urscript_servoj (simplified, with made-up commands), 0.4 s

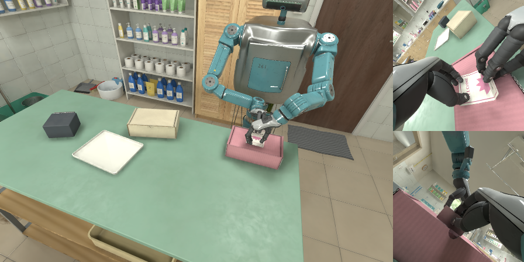R joints 52 17 -93 99 124 85 -81, 530 -3 879, 86 4 -50, 50 2 87, 0, tips 16 39 124, 21 53 126, 4 51 124. L joints 68 2 -41 57 61 -76 -42, 602 -6 878, 1 0 -100, -26 97 0, 31, tips 15 -25 124, 21 -69 125, 3 -73 126. Torso joints 267. Base. Camera 1326 -79 1465, -75 -21 -63, -29 96 3
right: servoj([0.9059, 0.2934, -1.6297, 1.7249, 2.1727, 1.4892, -1.4149])
right: rq_move(255)
right: set_thumb([0.016, 0.039, 0.124])
right: set_index([0.021, 0.053, 0.126])
right: set_middle([0.004, 0.051, 0.124])
left: servoj([1.1885, 0.0409, -0.7205, 0.9883, 1.0651, -1.3196, -0.7418])
left: rq_move(173)
left: set_thumb([0.015, -0.025, 0.124])
left: set_index([0.021, -0.069, 0.125])
left: set_middle([0.003, -0.073, 0.126])
set_torso([0.267])
set_base([0.000, 0.000, 0.0000])

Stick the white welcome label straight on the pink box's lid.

right: servoj([0.9080, 0.2930, -1.6276, 1.7147, 2.1718, 1.4856, -1.4096])
right: set_thumb([0.016, 0.047, 0.121])
right: set_index([0.021, 0.046, 0.123])
right: set_middle([0.005, 0.049, 0.122])
left: servoj([1.1307, 0.0664, -0.7304, 1.0718, 1.0565, -1.3233, -0.7123])
left: rq_move(181)
left: set_index([0.021, -0.068, 0.125])
left: set_middle([0.004, -0.067, 0.125])
